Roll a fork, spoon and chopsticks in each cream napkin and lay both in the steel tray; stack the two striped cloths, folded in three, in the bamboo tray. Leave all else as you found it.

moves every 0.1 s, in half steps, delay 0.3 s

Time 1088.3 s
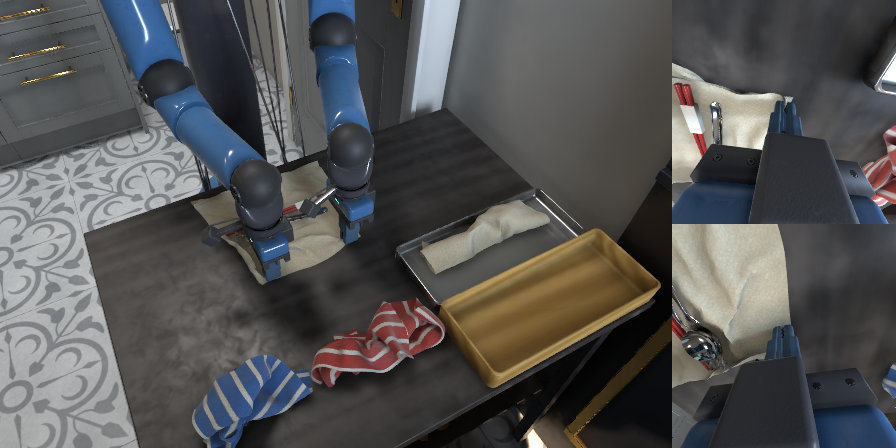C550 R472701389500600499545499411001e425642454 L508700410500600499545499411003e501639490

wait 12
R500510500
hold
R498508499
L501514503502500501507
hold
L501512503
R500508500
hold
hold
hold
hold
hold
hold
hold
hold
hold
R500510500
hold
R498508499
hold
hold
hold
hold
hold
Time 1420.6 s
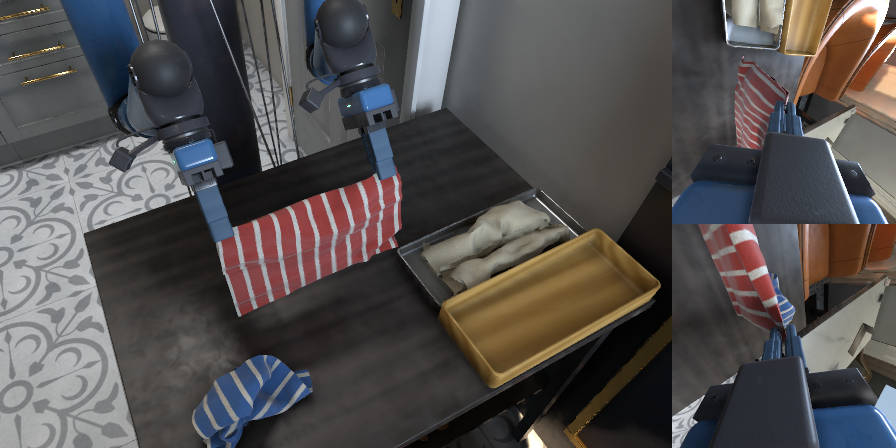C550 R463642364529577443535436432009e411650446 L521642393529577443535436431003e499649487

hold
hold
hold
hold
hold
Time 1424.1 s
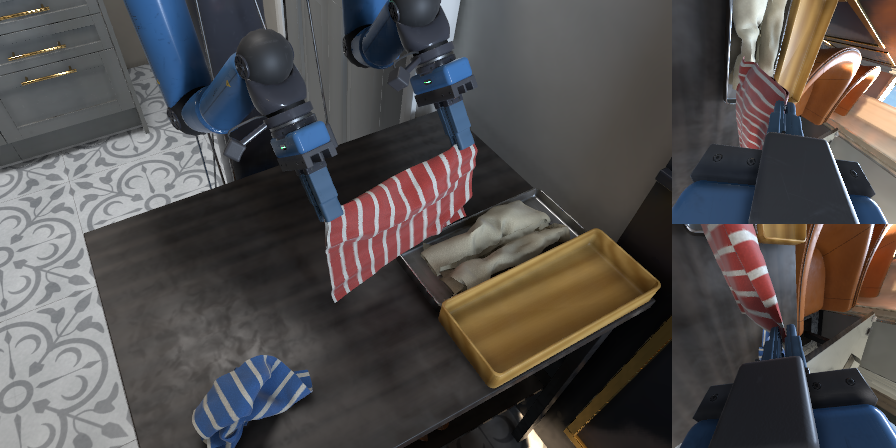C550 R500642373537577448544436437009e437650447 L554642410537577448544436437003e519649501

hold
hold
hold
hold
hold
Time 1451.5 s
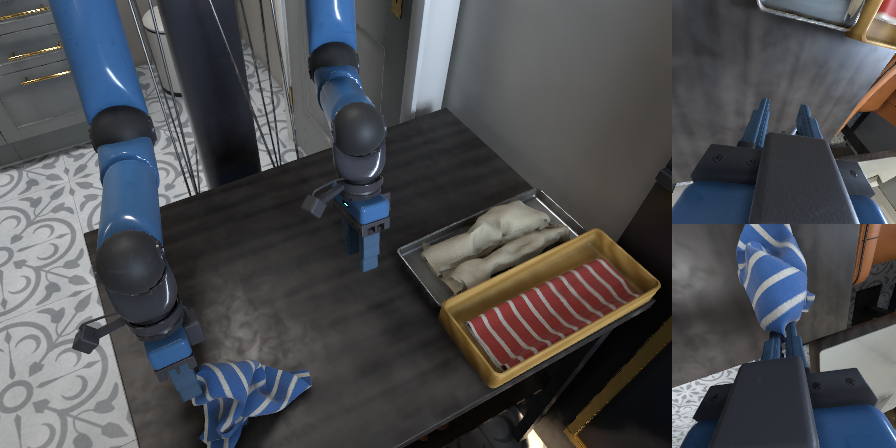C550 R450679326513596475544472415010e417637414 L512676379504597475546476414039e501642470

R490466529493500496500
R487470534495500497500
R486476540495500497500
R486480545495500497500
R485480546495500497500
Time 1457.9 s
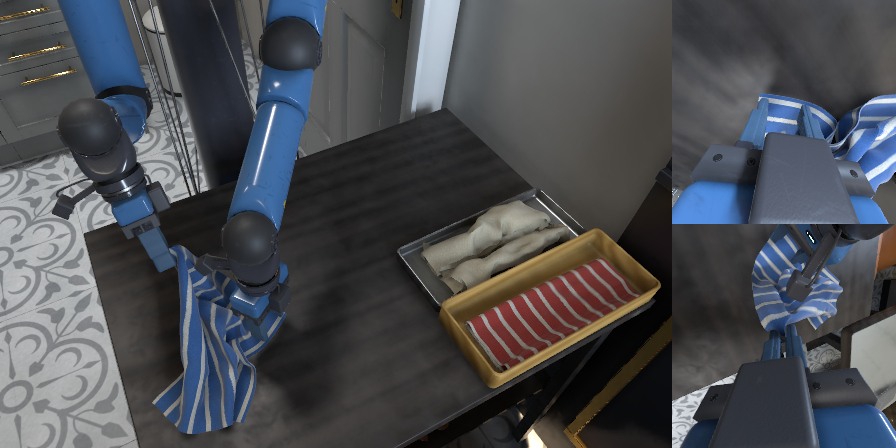C550 R436666370526592471538462416010e402651454 L472701363500600500455500411042e485614437

L501508503500500500497
hold
L501508503502500501497
hold
L501508503500500500497
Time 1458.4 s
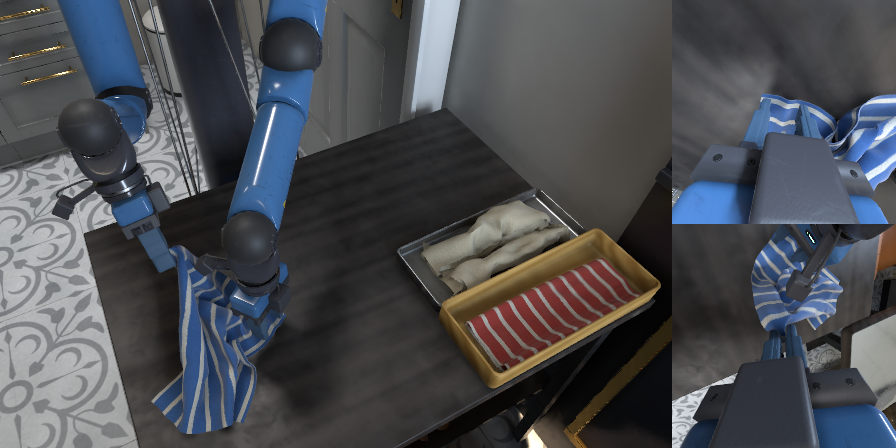C550 R436666370526592471538462416010e402651454 L472701363500600500455500411036e485615437

hold
L501508503500500500497
hold
L501508503502500501497
hold
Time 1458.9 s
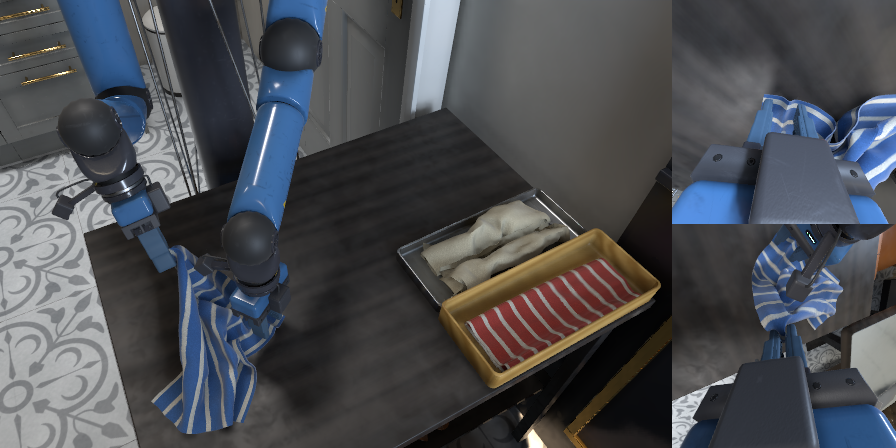C550 R436666370526592471538462416010e402651454 L472701363500600500455500411028e485614437

L501508503500500500497
hold
L500506504500500500497
L501508503
L501508503502500501497
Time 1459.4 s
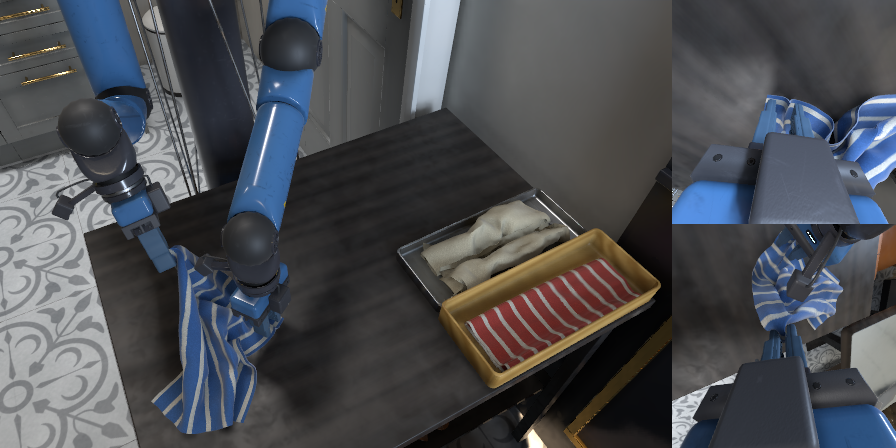C550 R436666370526592471538462416010e402651454 L472701363500600500455500411023e485614437

hold
L501508503500500500497
hold
L500508504500500500497
hold
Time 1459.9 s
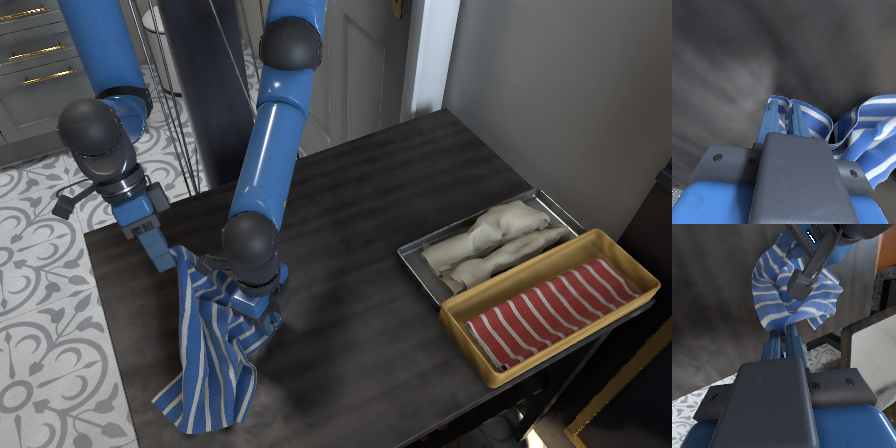C550 R436666370526592471538462416010e402651454 L472701363500600500455500411017e485614436

L501510503503500499497
hold
L501508503500500500497
hold
L502508505500500500497
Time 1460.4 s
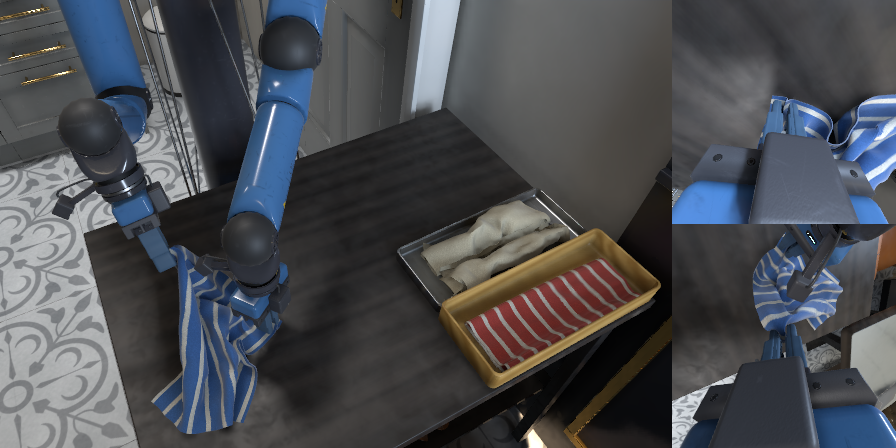C550 R436666370526592471538462416010e402651454 L472701363500600500455501411009e485613436

L502510505
hold
L502510505502500501507
hold
hold
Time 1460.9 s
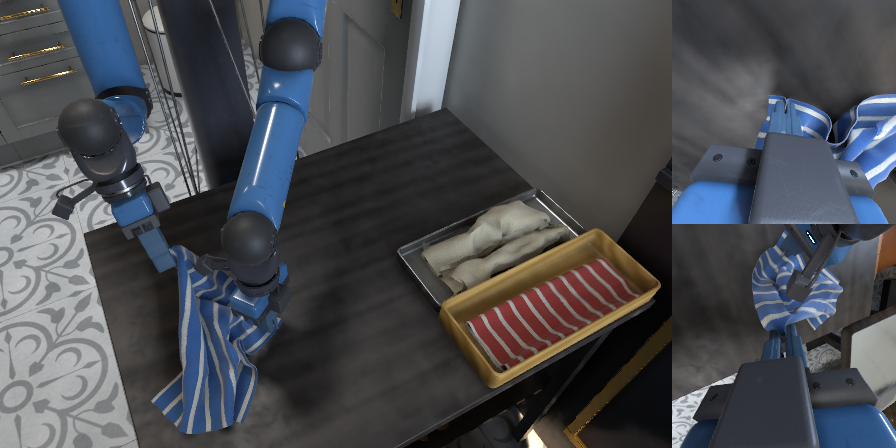C550 R436666370526592471538462416010e402651454 L472701363500600499455500411002e485614437

hold
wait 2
R502494496 L504492506499494497500
R503490495497500501500 L507476508497488496500
R505486496 L510464507493486496500
R505484496498500499500 L512456511490484497500
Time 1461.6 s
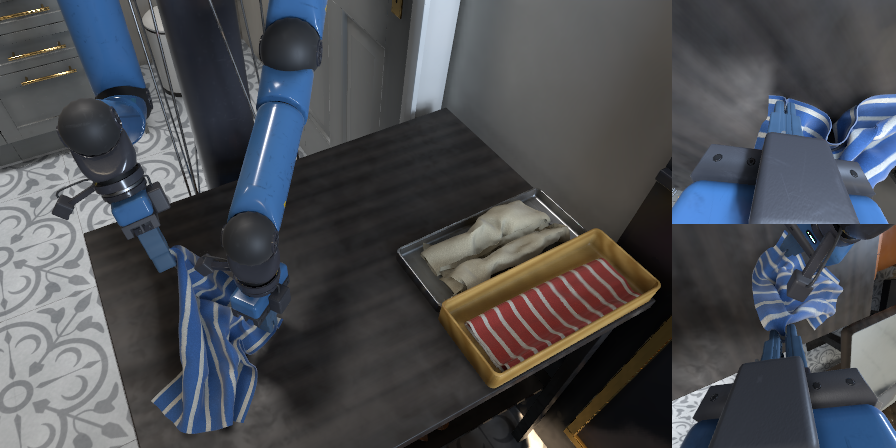C550 R436666370526592471538462416010e402651454 L472701363500600500455500411003e485614437

R505482494496500500500 L517450515487478498500
R508478493494500499500 L525446517487474498500
R512476490494500499500 L530444520486470497500
R510476489494500499500 L534442522484468496500
R510474489492500498500 L536442523484468496500
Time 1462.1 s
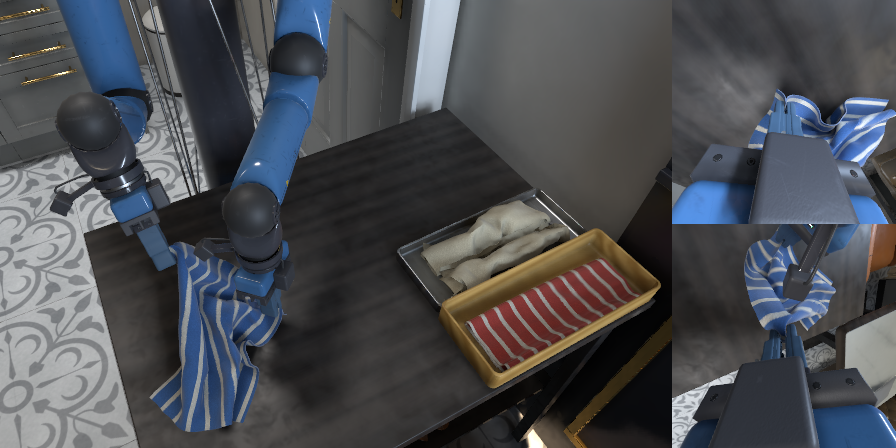C550 R437662368526591469538460417010e403651452 L475691365503600492469494405003e487627448

R512472490492502498500 L534440522483468498500
R513474491492502498500 L533440524481470497500
R515472492492500498500 L536440523481472497500
R520468492491500500500 L538440522479474496500
R524466492489500499500 L540440523479478498500
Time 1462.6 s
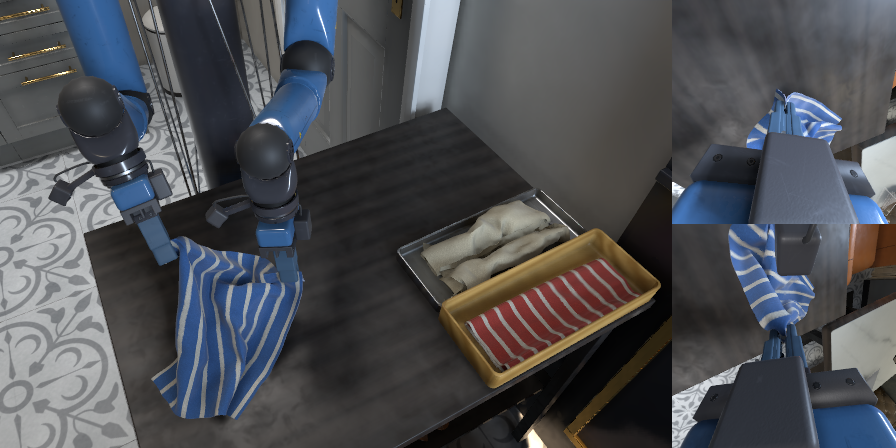C550 R440655365527589462537454419010e404650449 L484675371509597479497479402003e490637460

R529464492489500499500 L542440524476480499500
R530462493487500498500 L542438524476480499500
R530462495487500498500 L541438525477482497500
R530462495487500498500 L542438524477482497500
R530462495489500499500 L540440523477482497500
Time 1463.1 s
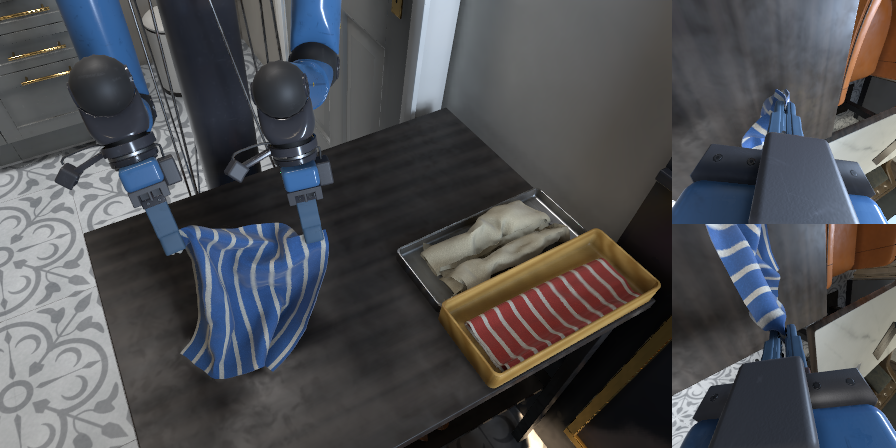C550 R446647363528585454537447424010e407650445 L495658378518591462518459410003e492642470

R530462495489500499500 L538440522479484498500
R530464499490500497500 L537446519483490498500
R528464503490500497500 L536450518486494497500
R528462503491500495500 L532452516488496496500
R529464506491500495500 L530454515488496496500
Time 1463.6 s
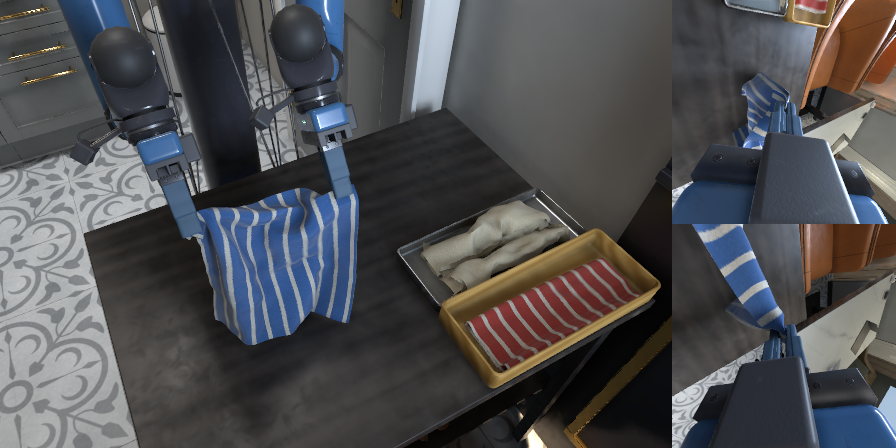C550 R454636361529579445536438430010e411648441 L506641384527580447531441426003e494645476

R526466506493500496500 L529458513490496497500
R522470505493500496500 L525466513493498496500
R516480504 L518476509495500497500
R508490502 L509486505496500498500
R502496501498500499500
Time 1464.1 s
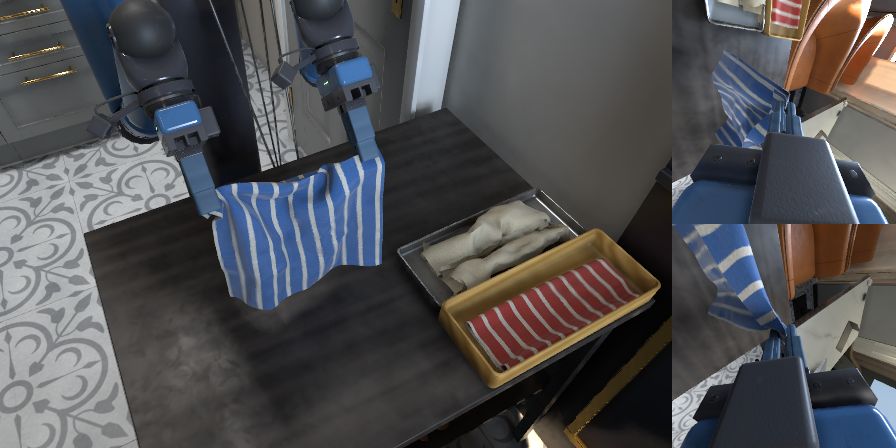C550 R462626362531573439533431435010e416647438 L515628389531573439532432434003e497645477

R500498500 L500498500
hold
hold
hold
hold
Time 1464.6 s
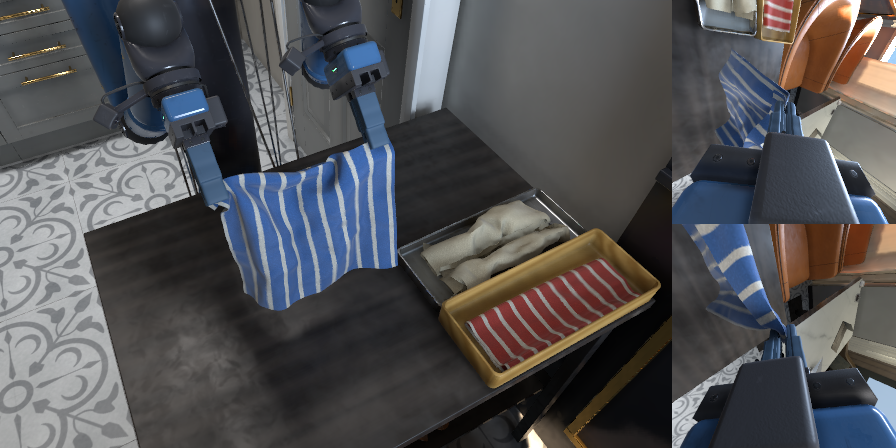C550 R464623363532571437533429437010e418647437 L517624390532571437531430436003e497645476

hold
hold
hold
hold
hold
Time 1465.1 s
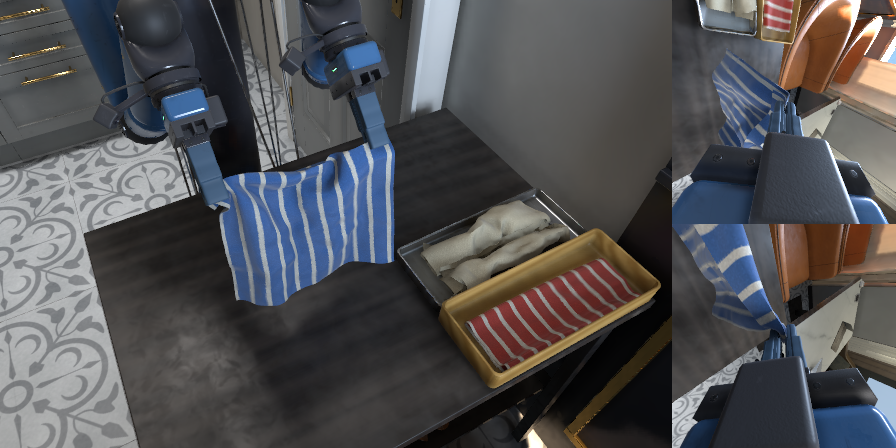C550 R464623363532571437533429437010e418647437 L517624390532571437531430436003e497645476

hold
hold
hold
hold
hold
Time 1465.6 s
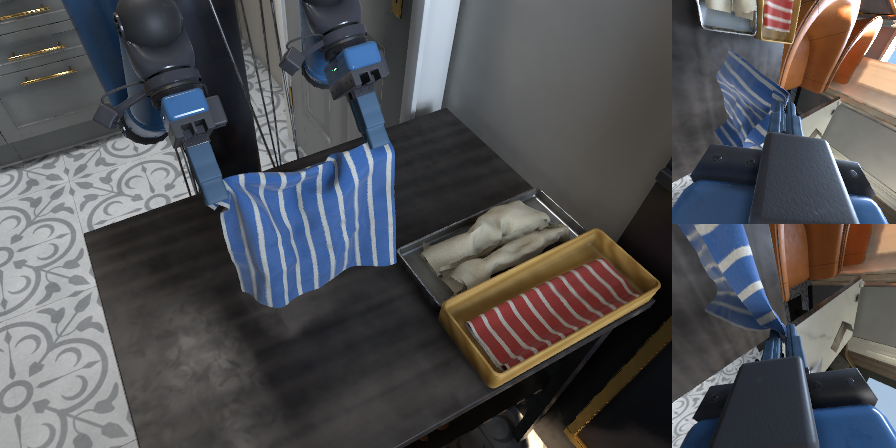C550 R464623363532571437533429437010e418647437 L517624390532571437531430436003e497645476

hold
hold
hold
hold
hold
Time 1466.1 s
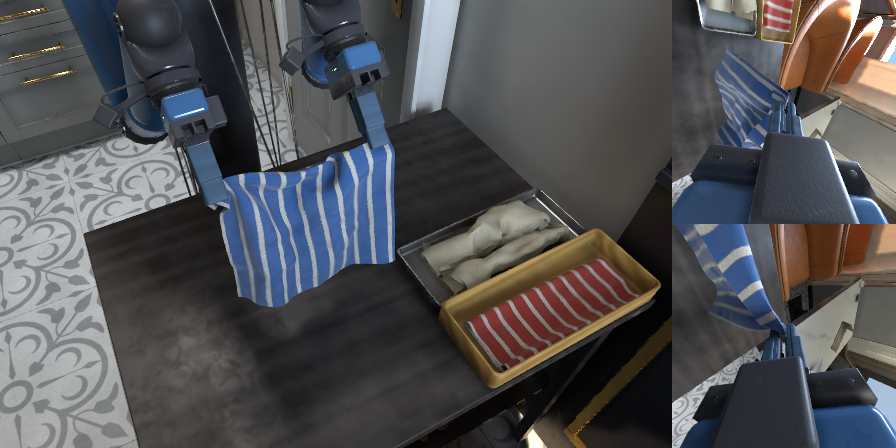C550 R464623363532571437533429437010e418647437 L517624390532571437531430436003e497645476

hold
hold
hold
hold
hold
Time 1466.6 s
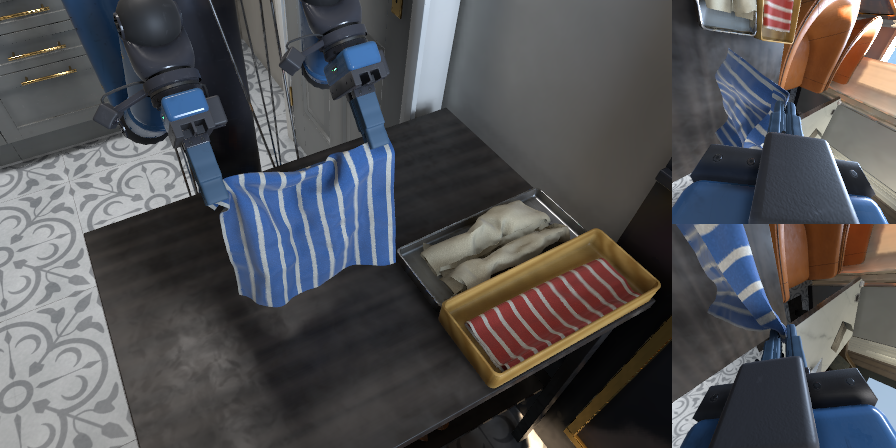C550 R464623363532571437533429437010e418647437 L517624390532571437531430436003e497645476

R490504515 L494502517
R483510529 L490506533499498502500
R480512535501502498500 L487508538
R479512532 L486508536
R482516527502500501500 L490514529
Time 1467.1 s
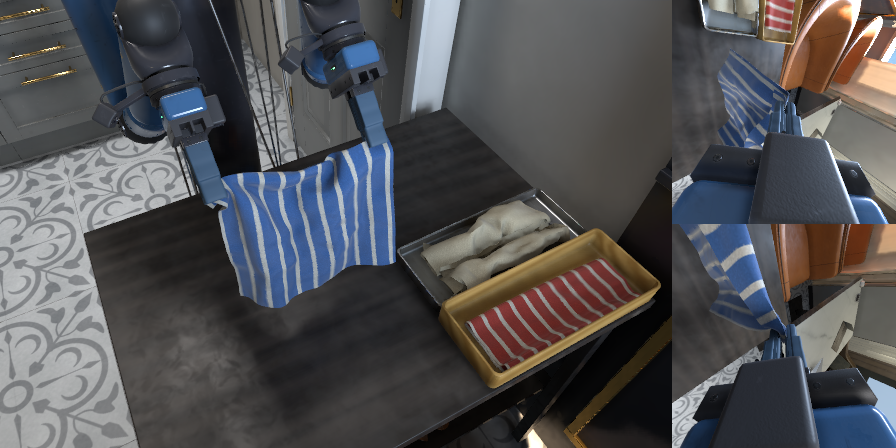C550 R463624365532571437533429437010e417647438 L516625392532571437532430436003e497645478

R485522521 L493520523
R490524515504500502500 L495524518502500501500
R493524510 L498524513
R495526504502500501500 L499524506502500501500
R498526499502500501500 L501526498502500501500
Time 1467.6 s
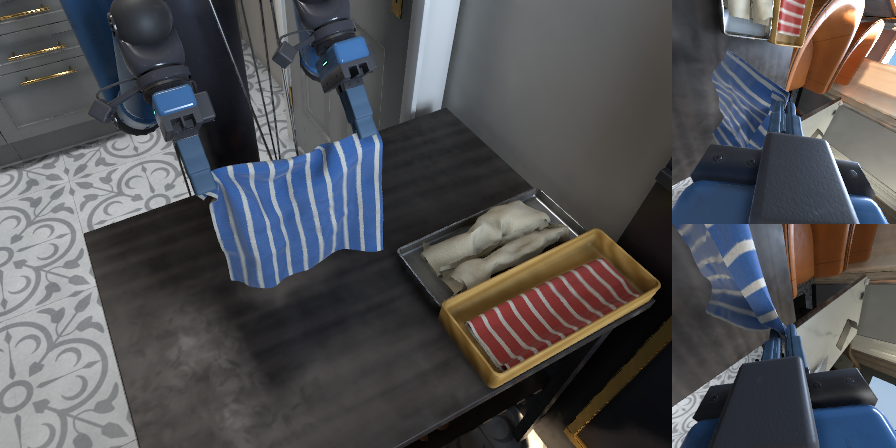C550 R458629372532571438532430436010e410650447 L514629400532571437533430437003e496648487

R504524493502500501500 L504526493504500502500
R507524486502500501500 L506524488
R509524482502500501500 L509522482
R510522480502500501500 L513522480502500501500
R509520478 L514520478
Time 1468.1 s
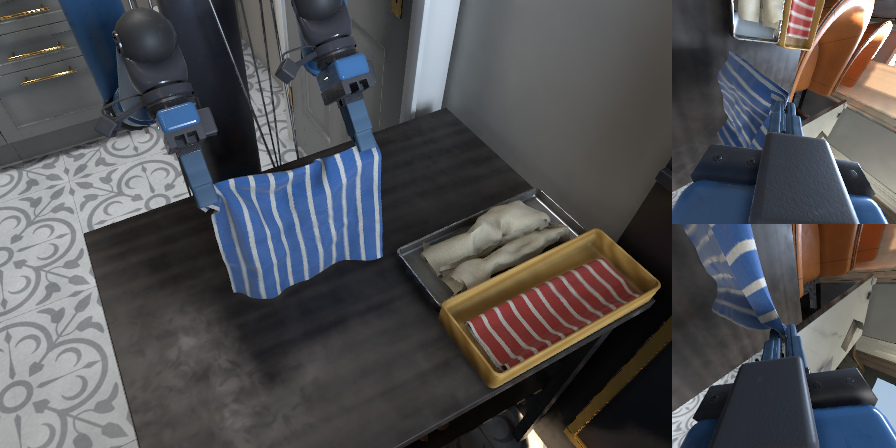C550 R458636372531573439533432435010e407651452 L514636400531573439533432435003e496650492

R511520474502500501500 L512518477
R513518475 L512518477
R515518476 L513520475502500501500
R512518477 L512520477
R511518479502500501500 L512518477
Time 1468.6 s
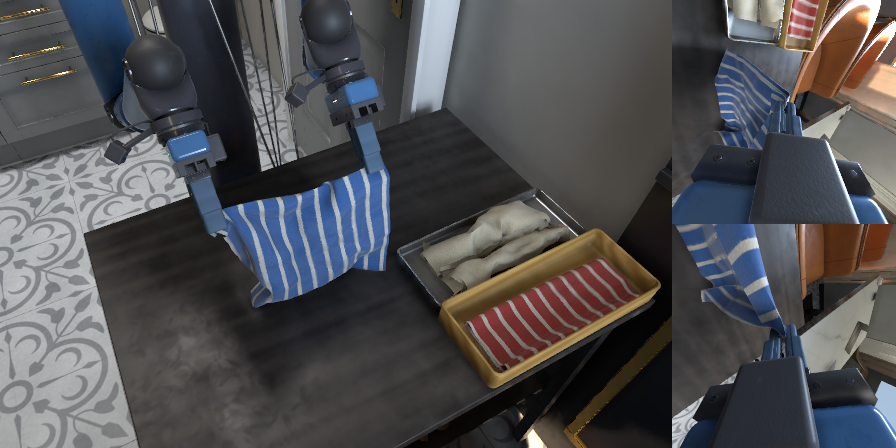C550 R461642366530574440533433434010e407650450 L517642394531574440534433434003e497649491

R511518479 L511516479
R511518479 L511516479
R511518479 L511518479502500501500
R511516479 L511518479
R511516479502500501500 L510516480
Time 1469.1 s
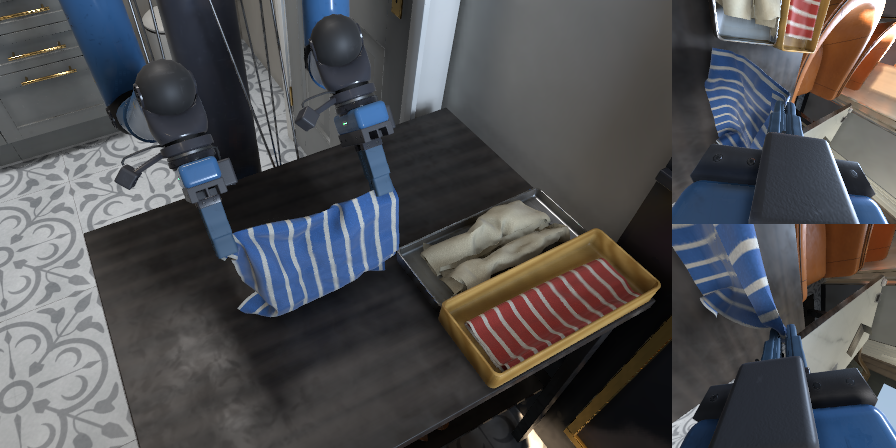C550 R464647359530575441534434433010e409650447 L521647388530575441534433434003e498649489

R509514482 L509514482
R505508489 L506510488
R503504495 L503504495
L501500498
hold
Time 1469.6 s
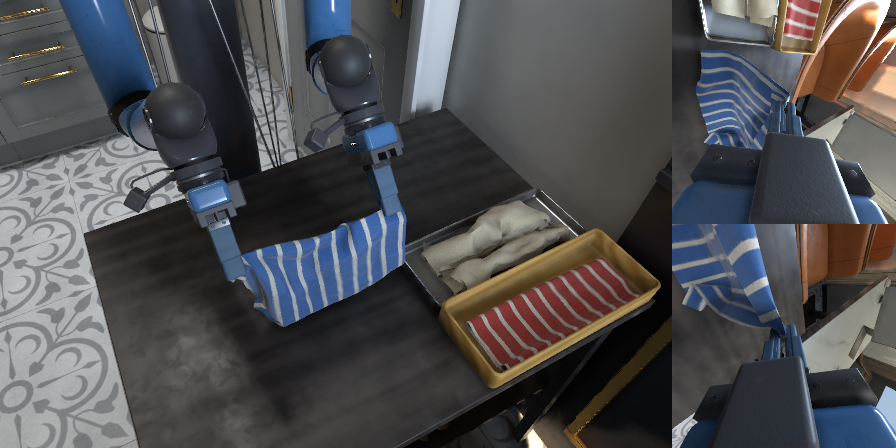C550 R467652354530576442534435432010e411649444 L524652382530575442534434433003e499648486

hold
hold
hold
R491480509 L492480512
R482460518498500499500 L485460521
R479454523496500498500 L483454525498500499500
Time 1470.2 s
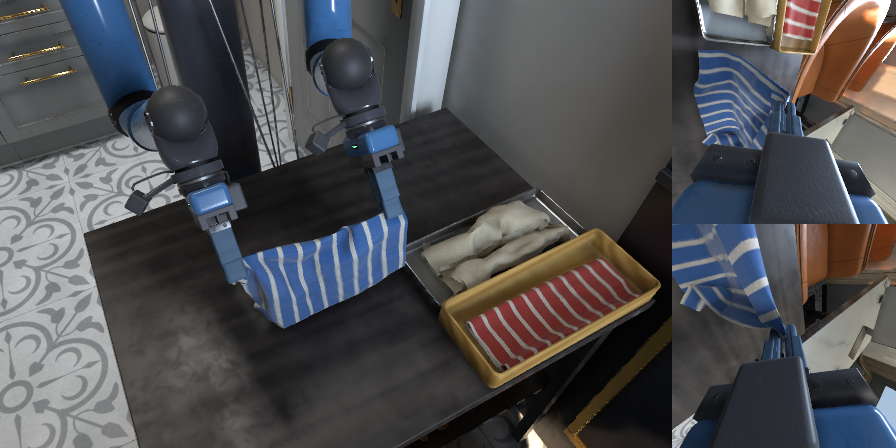C550 R467652353530576442534435432010e411649444 L524652382530575441534434433003e499648485

R479458523 L485458526
R482462522498500499500 L487464525498500499500
R485466521496500498500 L488468523498500499500
R486470522 L491470522498500499500
R486472522498500499500 L490472524498500499500
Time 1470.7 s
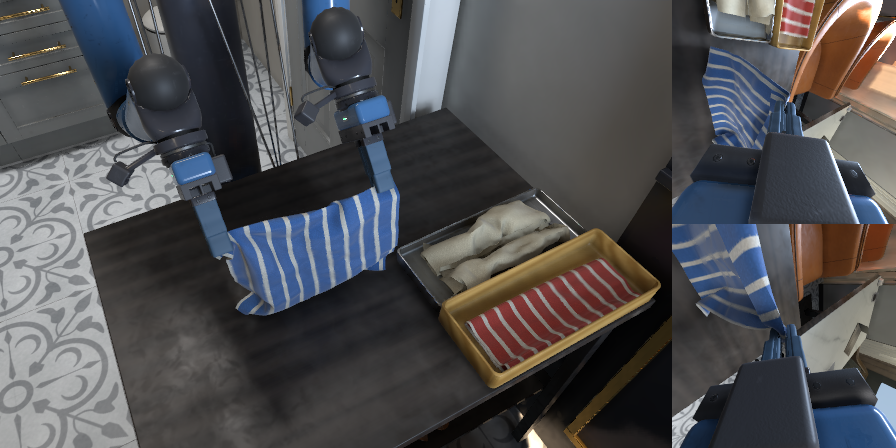C550 R463642358530574440534433434010e411649445 L520642388530574440534433434003e498648485

R487474520498500499500 L490474524496500498500
R487476520498500499500 L491476522
R490482520498500499500 L492480520
R491488518 L492486516
R493492514 L493492514
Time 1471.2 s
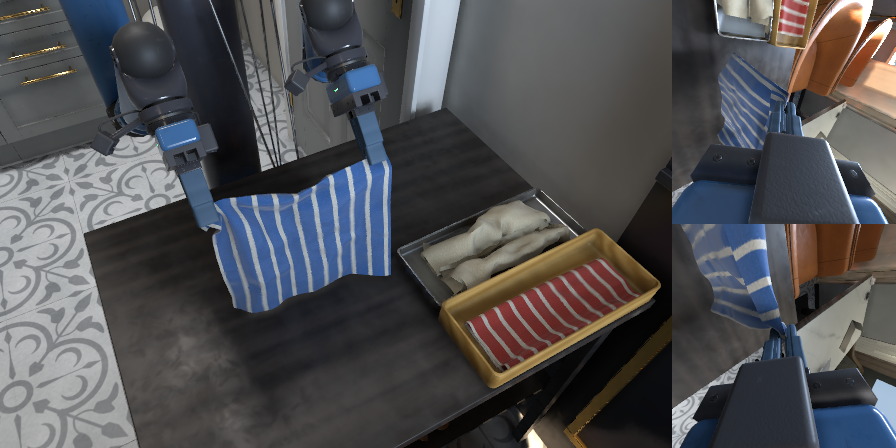C550 R459634364531572439533431435010e410650446 L517634394531572438533431435003e497648486

R493494510 L494492512
R494496508 L497496510
R497496505 L499498506
hold
hold
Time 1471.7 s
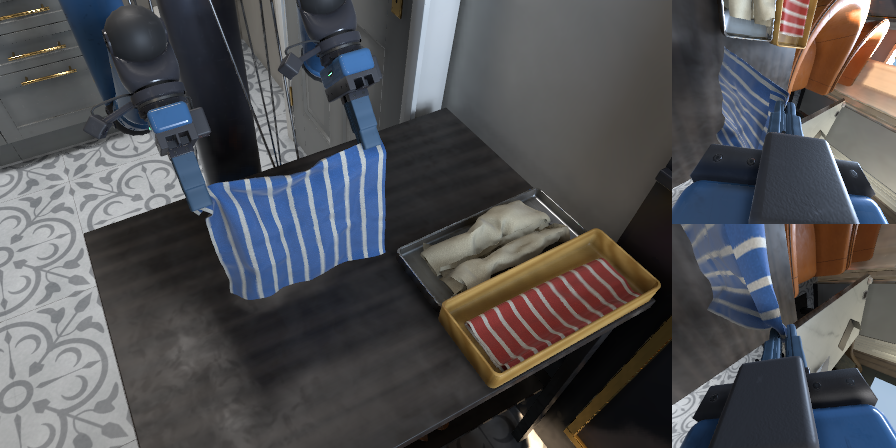C550 R457632368532572438533431436010e409650448 L515631398531572438533431435003e497648487

hold
hold
hold
hold
hold
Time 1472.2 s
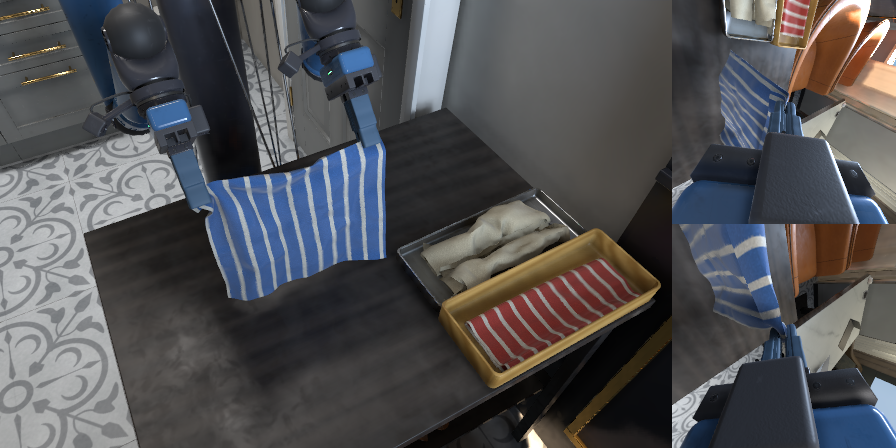C550 R456631369532572438533431436010e409650448 L515631399531573439533431435003e497649488

hold
hold
hold
hold
hold
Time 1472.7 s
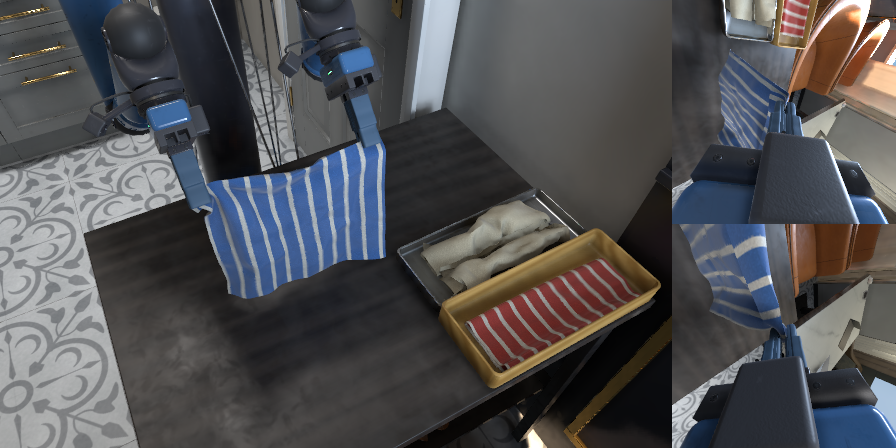C550 R456631369532572438533431436010e409650448 L515631399531573439533431435003e497649488

hold
hold
hold
hold
hold
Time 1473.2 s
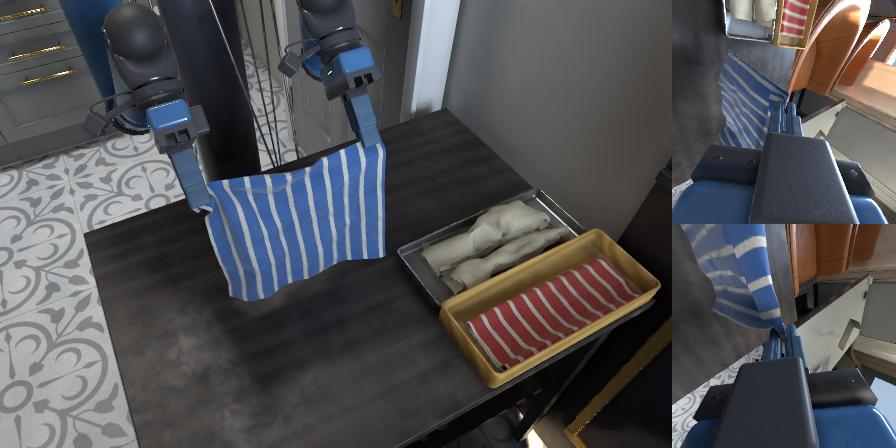C550 R456631369532572438533431436010e409650448 L515631399531572439533431435003e497649488

hold
hold
hold
hold
hold
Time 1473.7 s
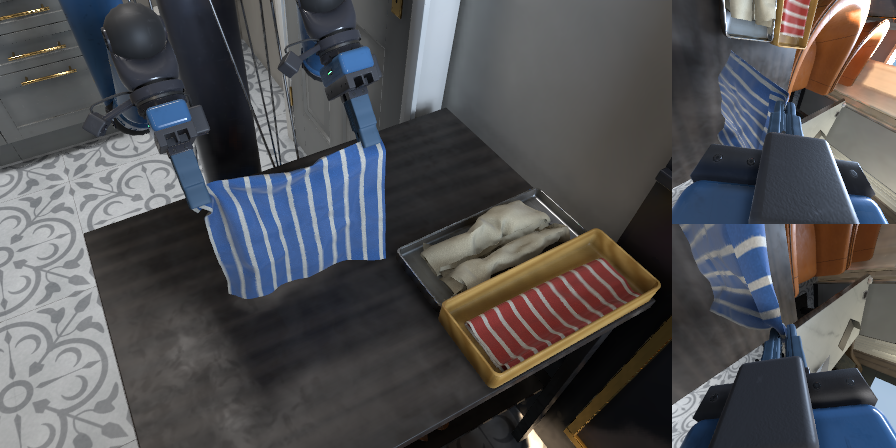C550 R456631369532572438533431436010e409650448 L515631399531572439533431435003e497649488

hold
hold
hold
hold
hold
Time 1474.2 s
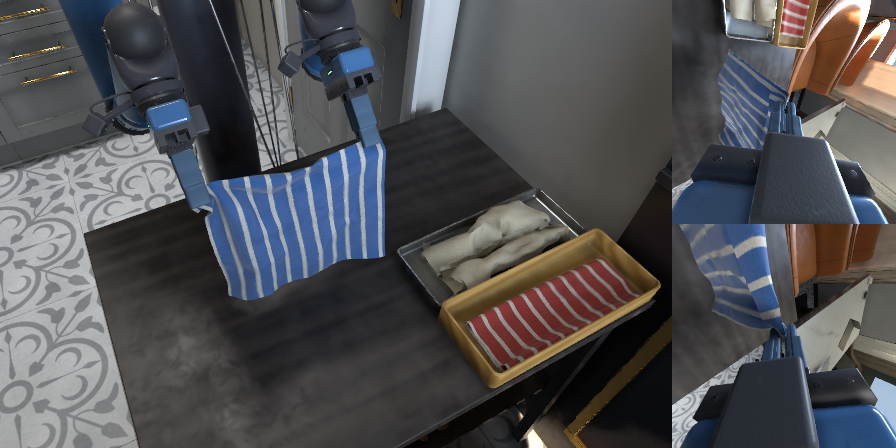C550 R456631369532572438533431436010e409650448 L515631399531573439533431435003e497649488

hold
R506508488 L507508486498500499500
R513518475 L514516473
R515522470 L516520468
R515520470 L516520468
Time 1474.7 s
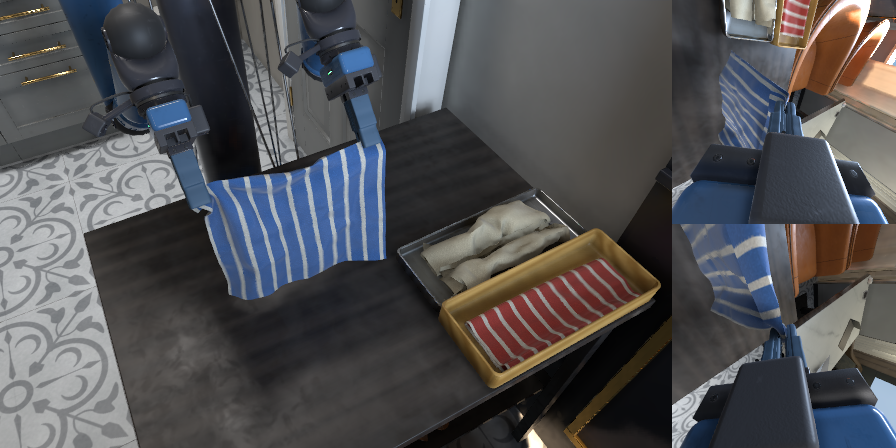C550 R457632368532572438533431436010e409650448 L515631398531572438533431436003e497649488

R515518470 L515518470
R515516470 L515518472
R515516472502500501500 L515518472
R515518472 L515516472
R514518469 L515516470502500501500
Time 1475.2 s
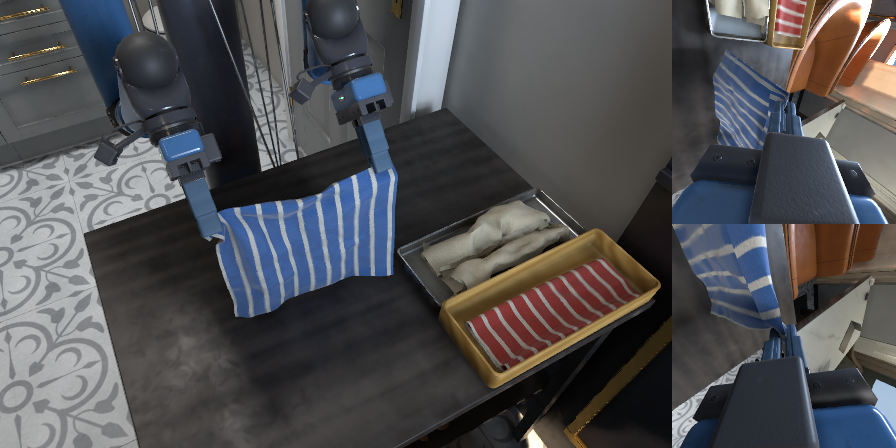C550 R461637360532572438533431436010e410649445 L520637390531572438533431436003e498648486

R514518469 L515518470
R515518472502500501500 L515518470
R516520472 L515520472502500501500
R515520472 L515520472
R515520470502500501500 L515520470
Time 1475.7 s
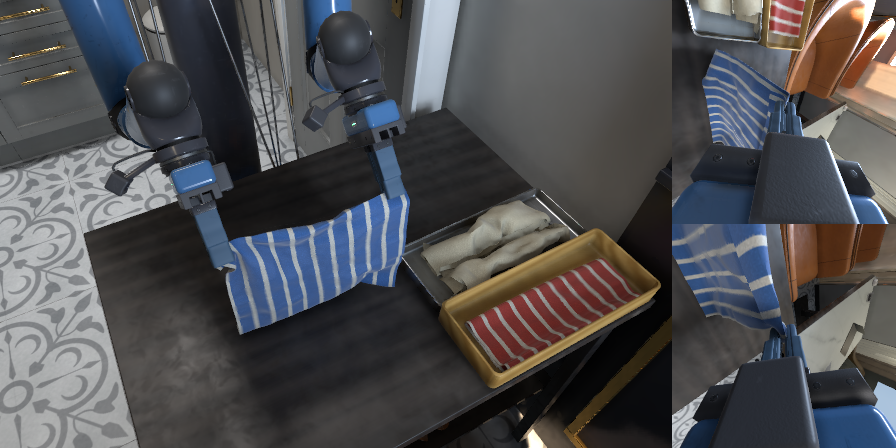C550 R465643351531573439533432435010e413648441 L524642381531573439533432435003e499647482

R515520470 L515520470
R514522473 L514520473500500500500
R512520477 L512520477502500501500
R511520479502500501500 L511520479
R511520479 L511520479
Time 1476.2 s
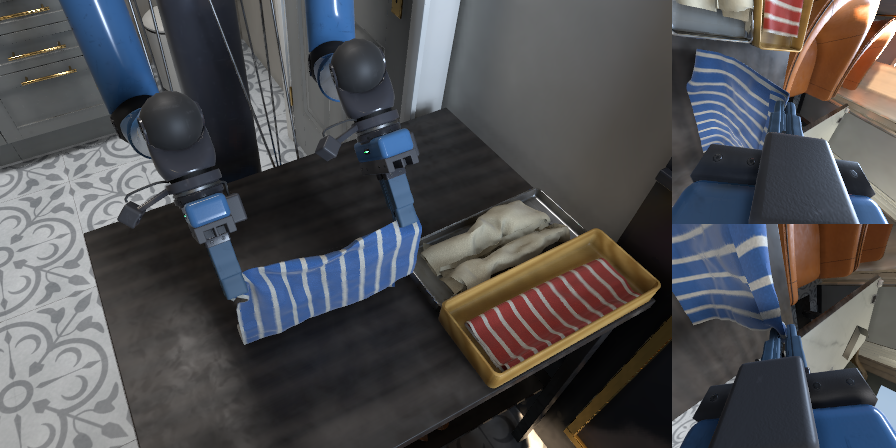C550 R469648343530574440534433434010e415647436 L528648373531574440533432434003e501645477

R510520480 L510520480502500501500
R509520482 L509518482
R507518486502500501500 L507516486
R505510491 L505512489
R503504495 L503506495
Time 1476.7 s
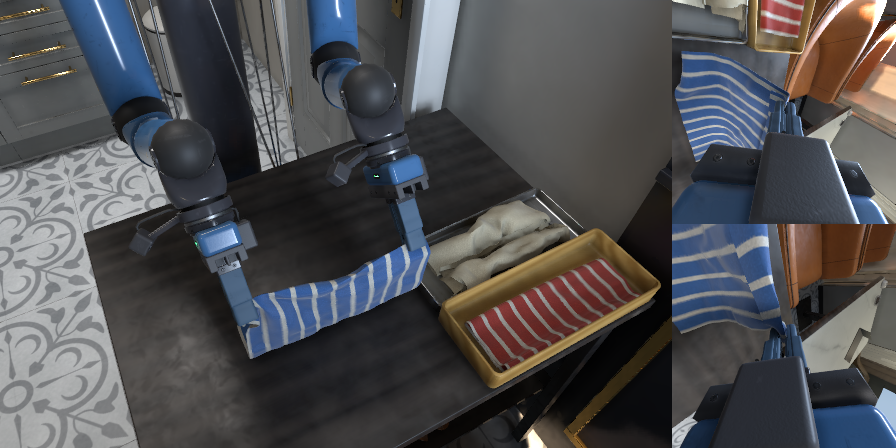C550 R472654337530575441534434433010e417646433 L531654367530575441534434433003e502644474

hold
hold
hold
hold
R495504513 L495504513
R491510527 L491510527502500501500
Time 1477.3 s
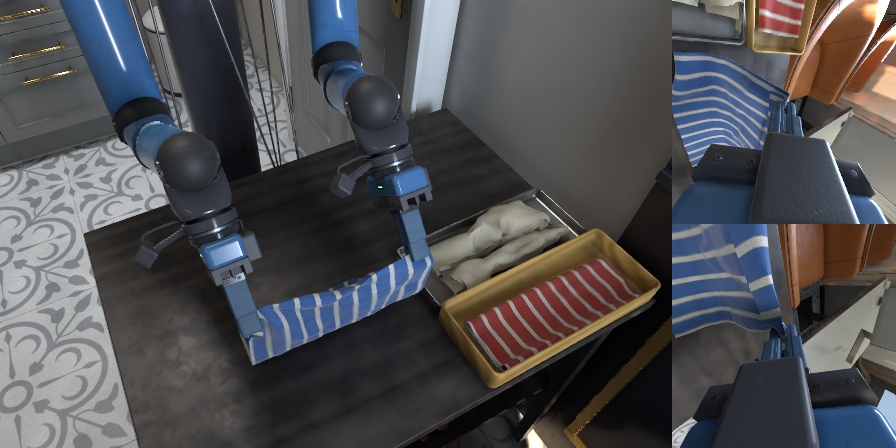C550 R474656335530575442534434433010e418645432 L532656365530575441534434433003e503643472

R489512530 L488512532
R489512530 L487512529
R490514529 L488516528502498501500
R489518526502500501500 L489518526
R488520523 L487520525502500501500
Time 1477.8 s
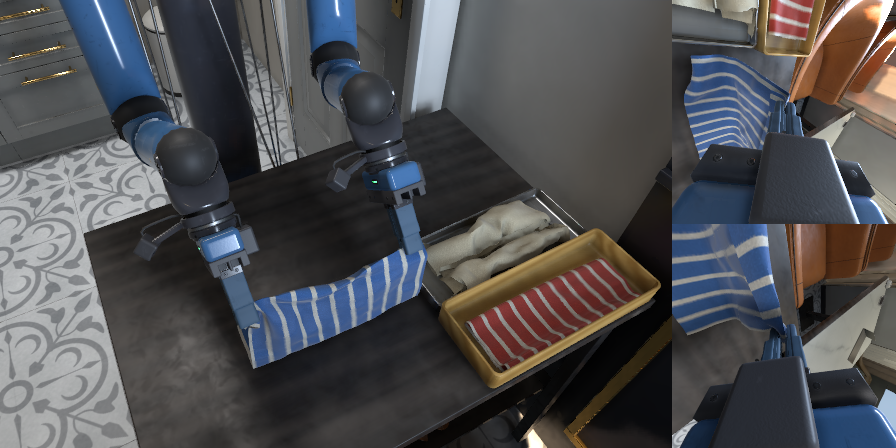C550 R472659340530575441534434433010e416647436 L530659370530575442534434433003e502645476

R487520525 L487520525
R487520525502500501500 L487520525
R487522525 L487520525502500501500
R487524525502500501500 L487524525
R486528527 L487526525504500502500
